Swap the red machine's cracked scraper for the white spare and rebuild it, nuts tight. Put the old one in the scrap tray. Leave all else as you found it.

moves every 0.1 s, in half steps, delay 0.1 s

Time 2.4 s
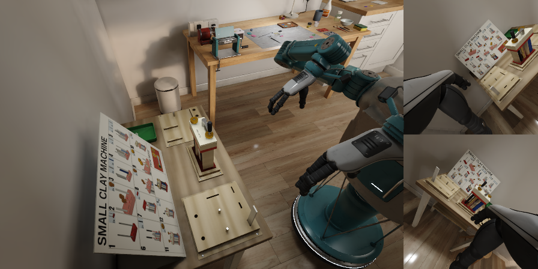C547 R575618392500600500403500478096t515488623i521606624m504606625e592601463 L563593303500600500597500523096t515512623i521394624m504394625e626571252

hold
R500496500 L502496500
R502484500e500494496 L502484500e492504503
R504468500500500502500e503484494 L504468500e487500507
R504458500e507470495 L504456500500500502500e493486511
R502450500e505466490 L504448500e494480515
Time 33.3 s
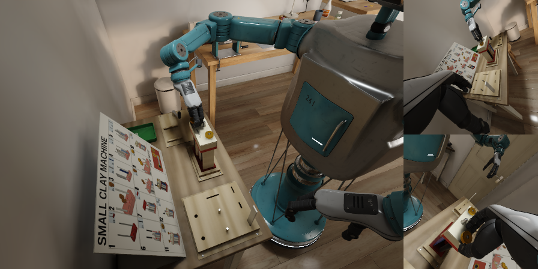C547 R490619381500600501539501408038t515520624i524573625m506573625e516569461 L556605285499600500590500456084t515503624i521404625m504404625e643573249

R498488500500578502500e523470553
R500488500500594502500e529438552
R502494500498586500500e526424531 Le498498500
R502498500498578500500
R501502502498576500500
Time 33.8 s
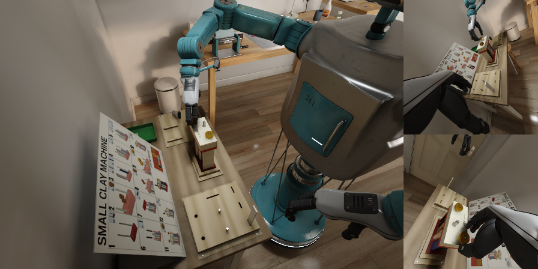C547 R490616381499600501481501402038t515520624i524573625m506573625e521558470 L556604286499600500590500456084t515503624i521404625m504404625e643573249

R500500500498578500500
R500500500500578500500
R499500498500582500500
R498500500500594500500
R498500500500606500500
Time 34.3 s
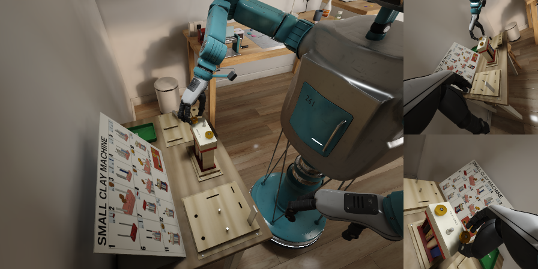C547 R490617382500600501421501438038t515520624i524573625m506573625e522551467 L556605285499600500590500456084t515503624i521404625m504404625e643573249

R499498498500614502500e478476402
R499500498500618502500
R500504500500620502500e486494386
R502510500500620500500t500505500i500496500m500497500
R502512500500620500500t500506500i500495500m500495500
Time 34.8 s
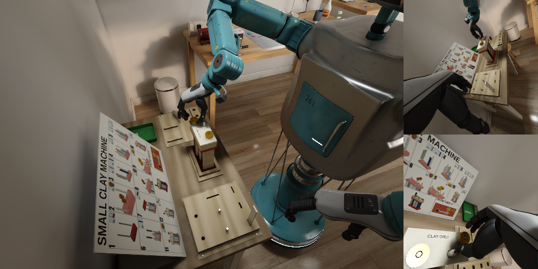C547 R490617381500600500407500536038t515520624i524573625m506573625e517547442 L556605285500600500590500456084t515503624i521404625m504404625e643573249

R502512499500620500500t500506500i500495500e504510404
R500508498500620500500t500505500i500495500m500495500e513496409
R500500498500608500500t500505500i500495500m500495500e512506431
R500500500500564500500t500499500i500495500m500495500
R498502501500522500500t500499500i500499500m500495500
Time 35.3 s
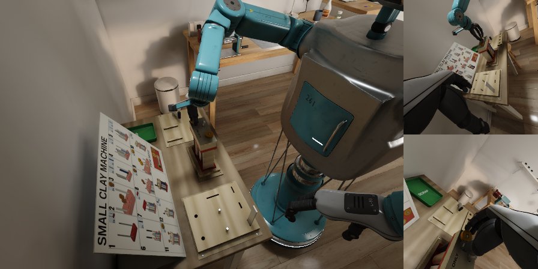C547 R490619381500600500494500600023t515527625i524566626m506566625e517550418 L556605285499600500590500456084t515503624i521404625m504404625e643573249

R500500500t501502500i499499500m501500500
Rt502513497i499496498m500497498
R500500498500488500500t502516496i499493498m500496498
R498500500500446500500t501515496i499492498m499494498
R500500502500404500500
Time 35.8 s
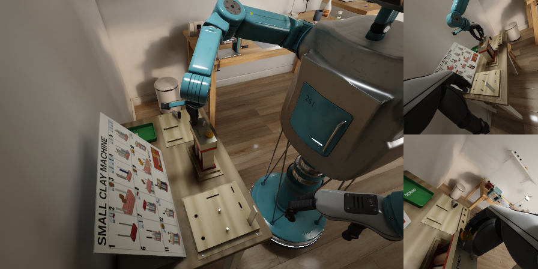C547 R490619381500600500495500600021t515529624i524564625m506564625e517550418 L556605285499600500590500456084t515503624i521404625m504404625e643573249

R500500502500384500500t501513497e504460563
R500500502500380500500t501514496
R500500500500382500500t501516495i499492497
R500500500500382498500t501517495i499491497m500494497e506490598
R500500500500382498500
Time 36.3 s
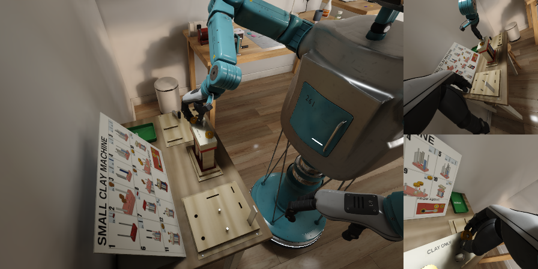C547 R490619381499600500413499549020t515529624i524564625m506563625e518543436 L556605285499600500590500456084t515503624i521404625m504404625e643573249

R500500500500382498500t501516495e515508610
R500500500500386500500
R500500500500392500500
R500500500500406500500e517516559
R502500500499420498500
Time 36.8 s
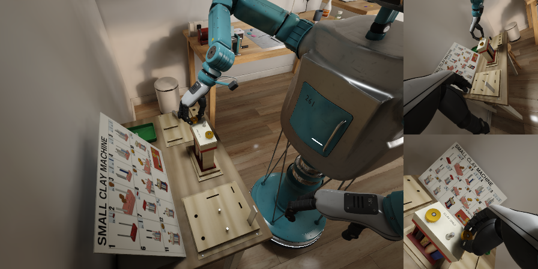C547 R490619381500600501414500448019t515529624i525564625m506564625e522546462 L556605286499600500590500456084t515503624i521404625m504404625e643573249

R500500498500428498500
R500500498500430500500e495542521
R500498498500428500500e487568520
R500498498500428500500e484576507
R500500498500426500500t501511498i499494499m500496499e481576492
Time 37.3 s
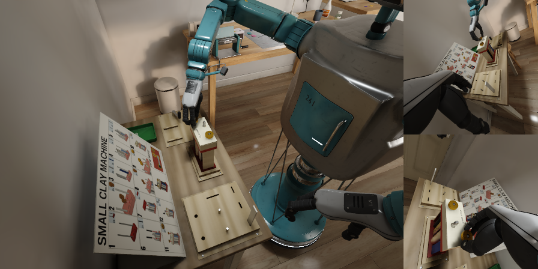C547 R490619381500600501466501406019t514529624i524563625m506564625e522555469 L556604286499600500590500456084t515503624i521404625m504404625e643572249

R500498498500414500500t500503500i500499500m500499500
R502498500500404500500t500500499i500501500m500501500
R502498499498430500500t500499500i500501500m500502500
R502494499t500499500i500502500m500502500
R500490500501530502500t500499500i500503500m500503500
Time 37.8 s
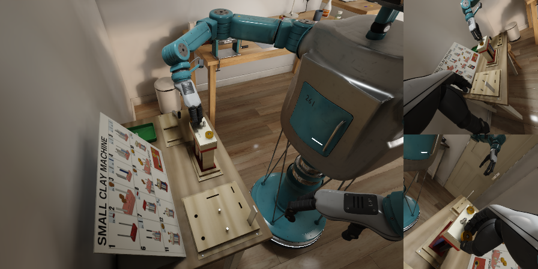C547 R490619381501600500537500407023t514526624i525564625m506565625e517568462 L556605285500600500590500456084t515503624i521404625m504404625e643572249

R500488500501582502500t500495499i500507500m500506500e523464551
R500490500500598500500t500494499i500507500m500506500e529446552
R502494500498588500500t501495500i499505500e523448532
R500498500498580500500t501498500
R500502500500578500500m501501500
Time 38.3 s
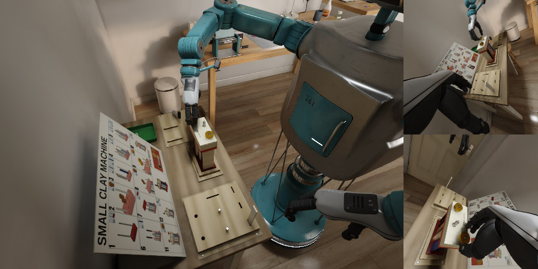C547 R490616381500600501479501402036t514520624i524572626m506572625e521559470 L556604286499600500590500456084t515503624i521404625m504404625e643573249

R500500500500576500500e503462486
R500500500500576500500
R500500500500584500500
R498500500500598500500e483476443
R499498498498608501500
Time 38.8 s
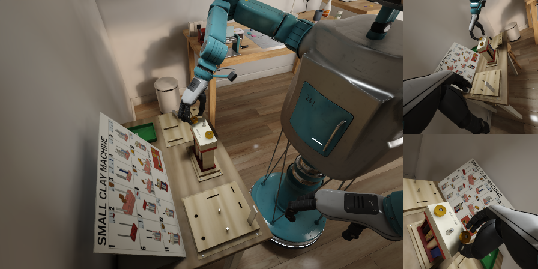C547 R490617382500600501419501441037t515520624i524573626m507573625e521551466 L556605286499600500590500456084t515503624i521404625m504404625e643572249

R499498498500616502500e478478402
R500502500500620502500
R500506500500620500500e486498386
R500512500500620500500t500504500i500495500m500496500
R500512498502620500500e495520400
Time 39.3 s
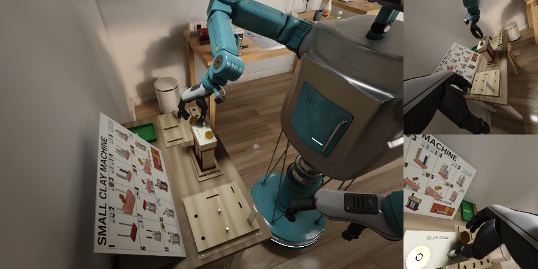C547 R490617381500600499408500540037t515520624i524573626m507573625e516547441 L556605285500600500590500456084t515503624i521404625m504404625e643573249

R502512499502620499500t500504500i500495500m500495500e508506405
R502506500500620500500t500503500i500494500m500495500e513498417
R500500498500600502500t500503500i500495500m500495500
R500498498500554500500t500503500i500494500m500495500
R502502500500516500500t500503500i500499499m500498500
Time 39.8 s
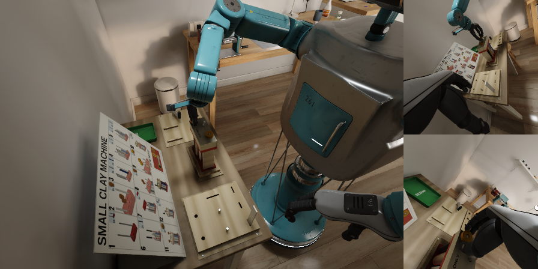C547 R490619381500600500491500600025t515525624i524565626m507566625e517550419 L556605285499600500590500456084t515503624i521404625m504404625e643573249

Rt500501500i500498499
Rt501506499i499496499m499497499
R500500500500482500500t501512497i499492498m499494498
R500500500500436500500t501514496i498490497m499493497e503474523
R500500500499398498500
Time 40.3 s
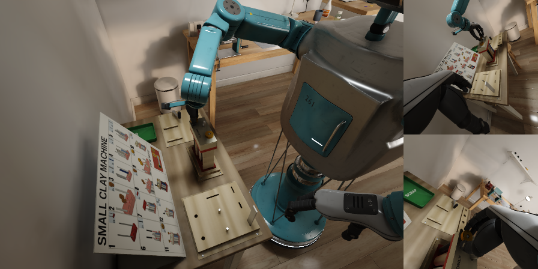C547 R490619381500600501493499600021t515527624i524564626m506564625e517551419 L556605285499600500590500456084t515503624i521404625m504404625e643573249

R500500500500384498500m500494498e502464568
R500500500500382500500t500514497i499490498m500494498
R502500500500382500500e506476590
R502500500500382498500
R502500500500380498500t500514496i498491497e511502609
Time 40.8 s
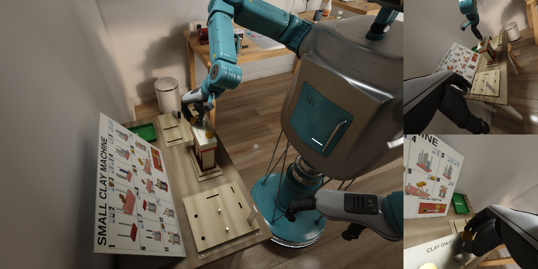C547 R490619381500600500411500546020t516528624i524563626m506563625e518542437 L556605285499600500590500456084t515503624i521404625m504404625e643573249

R502500500499382498500
R502500500499388498500e519518601
R502500500500394500500
R502500500500408500500
R500502500499424498500
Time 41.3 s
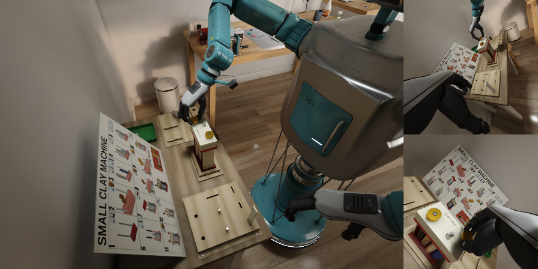C547 R490619381500600501417500445020t516529624i524563626m506564625e522545463 L556604285499600500590500456084t515503624i521404625m504404625e643573249

R500502500499430498500
R500500498500430500500e494542517
R500500498500430500500e486570517
R500500500500430500500t500512497i499492498e484580507
R500500500500422500500t500508498i499495499m500496499e480574487
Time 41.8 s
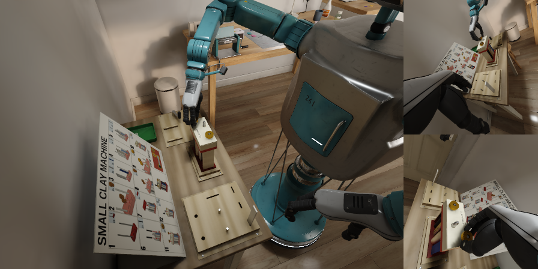C547 R490619381500600500469500405020t515528624i524562626m506563625e522555470 L556605286499600500590500456084t515503624i521404625m504404625e643573249

R500500500500408500500t500501500i500499500m500499500
R500498500500406500500t500499500i500501500m500501500
R500496498500440500500t500499500i500501500m500502500
R502494500500488502500t500499500i500502500m500503500
R501490502501548502500t500498500i500503500m500503500
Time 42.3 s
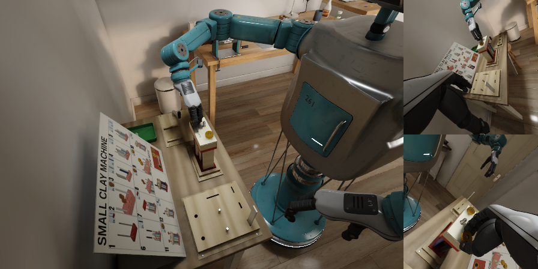C547 R490619381501600500538500408023t515526624i524564626m506564625e516568461 L556605285500600500590500456084t515503624i521404625m504404625e643573249

R500488500502590500500t500493500i500509500m500507500e526458553
R500492500500596500500t500494500m500507500e527444543
R500496500498584500500t500497500e522452530
R500500500498578500500m501502500
R500500500498578500500e509462498
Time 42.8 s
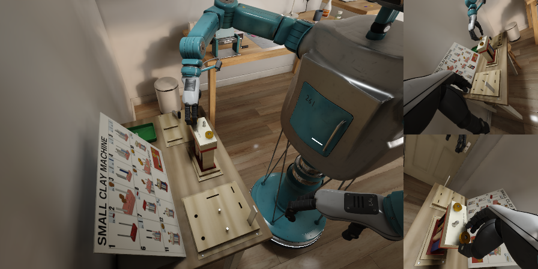C547 R490617381500600501475501403038t515520624i524573626m506573625e522559470 L556605285499600500590500456084t515503624i521404625m504404625e643573249

R500498498500578500500
R500500498500578500500
R500500500500588500500e488474456
R498500501500602500500
R498500500500612502500
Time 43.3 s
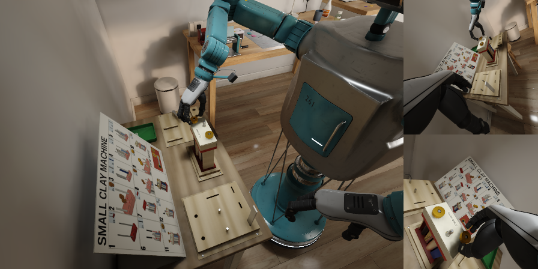C547 R490617381501600501416501445038t515520624i524573626m507573625e521551465 L556604286499600500590500456084t515503624i521404625m504404625e643573249

R500502498500616502500e478482394
R499502498500618500500
R500506500500620500500t500501500i500497499m500499500e487502388
R502512500500620500500t500506500i500493499m500495500
R502514499502620500500e500512403
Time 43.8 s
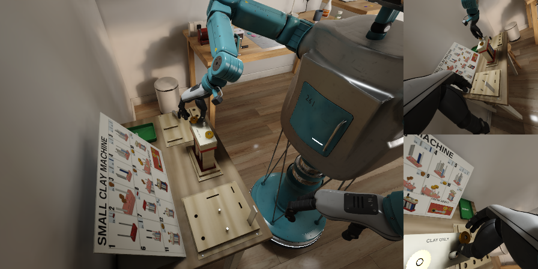C547 R490617381500600500411500546037t515520624i524573626m507573625e516547440 L556605285500600500590500456084t515503624i521404625m504404625e643573249

R502510499500620498500t500505500i499495500m500495500e508504405
R500504498500620500500t500505500i499496500m500495500e512504421
R500500498500588500500t500504500i500496500m500495500
R500500500500540500500t500499500i500501500m500495500
Rt501503499i500498500m500498499
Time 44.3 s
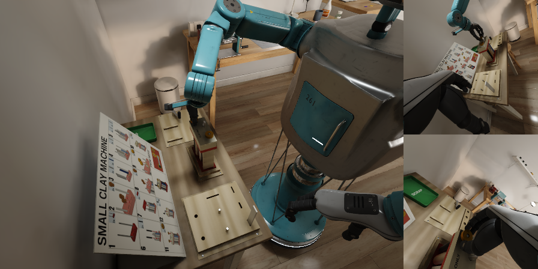C547 R490619381500600500494500600023t515527625i524565625m507566626e517550419 L556605285499600500590500456084t515503624i521404625m504404625e643572249

Rt501510497i499496499m499496498
Rt501513497i499495499
R500500500500470500500t501509498i499497499m500497499
R500500502500422500500t501509498i499496499e502470533
R500500502500390500500t501510497i499494498m500496498
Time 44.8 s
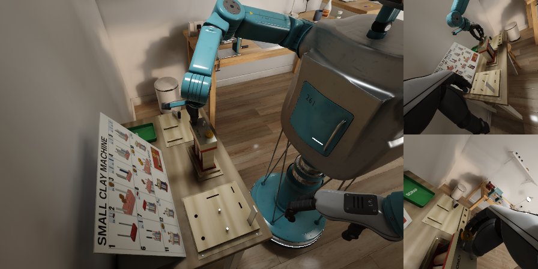C547 R490619381500600500490500599021t515528624i524565626m506564625e517550419 L556605285500600500590500456084t515503624i521404625m504404625e643572249

R498500501500382500500t501511497e505462567
R498500500500382500500t501513497i499493498m500495498
R500500500500382500500t501515496m500495498
R500500500498382500500e508494607
R500500500500382498500i499493498m500494498
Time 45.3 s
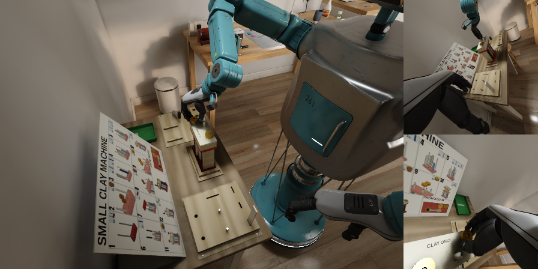C547 R490619381500600500408500540021t515528624i523565625m506564625e518542438 L556605285499600500590500456084t515503624i521404625m504404625e643573249

R500500498500384498500
R500500498500388500500e519522595
R500500498498396500500
R502500499500412500500
R502500499500424500500e508510527
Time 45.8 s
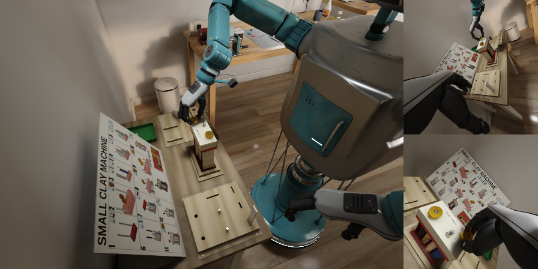C547 R490619382500600501419500441020t515529624i523565625m506564625e522546464 L556605286499600500590500456084t515503624i521404625m504404625e643573249

R501500496500430500500e500524518
R501500496498430500500e492552519
R501498496498428500500e486574515 Le500500500
R502498499500428500500m500494498e482582500
R502500499502420500500t501507498i500497499m500497499e478574480
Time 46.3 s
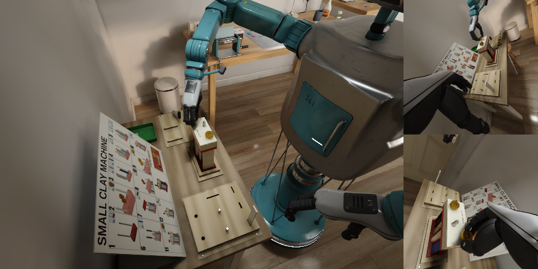C547 R490619381500600500473500404021t514528624i523565625m506564625e522556470 L556605286499600500590500456084t515503624i521404625m504404625e643573249

R502500499502408499500t500499500i500501500m500501500
R502498499500414498500m500501500
R502496499498450500500t500499500i500502500m500502500
R502492500500500502500t500499500i500502500m500503500
R502490500502558500500t500498500i500504500m500504500e518476539
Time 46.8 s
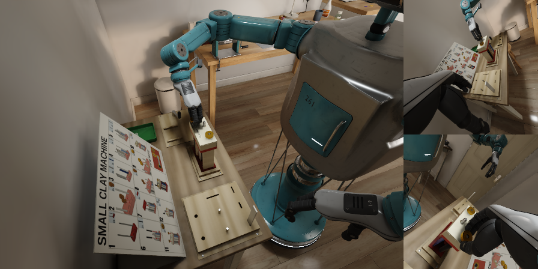C547 R490619381500600500539500408024t515526624i523566625m506565625e516569461 L556605285499600500590500456084t515503624i521404625m504404625e643573249

R500490500502594500500t500494500i500506500m500507500e528450554
R500492500498594500500e527446543
R502496500498582500500t501496500e519454523
R500500500500578500500
R500498500498578500500e508458494
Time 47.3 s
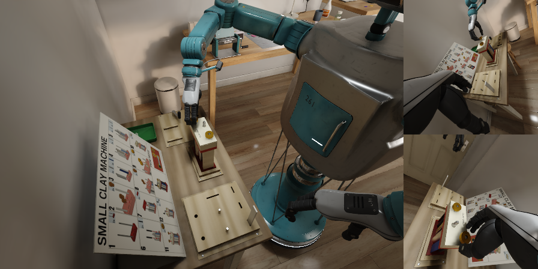C547 R490617381500600501472501404037t515520624i523572625m506573625e522558471 L556605285500600500590500456084t515503624i521404625m504404625e643573249

R500500500498578500500
R500500500500580500500
R499502498500590500500
R499500498500602500500e480472428
R498500500500612500500
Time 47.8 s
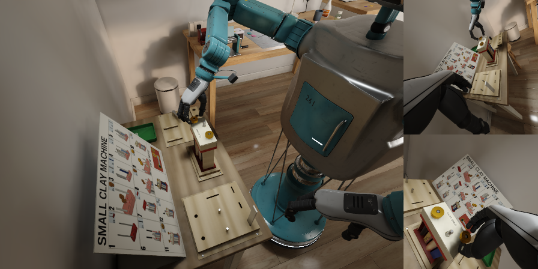C547 R490617381500600501414501448038t515520624i523573625m506573625e521551465 L556605286500600500590500456084t515503624i521404625m504404625e643572249

R498498500500618502500
R500504500500620502500e483492387
R500508500500620500500t500503500i500499500m500499500
R502512500500620498500t500506500i500496500m500495500
R502512499500620498500e500514403
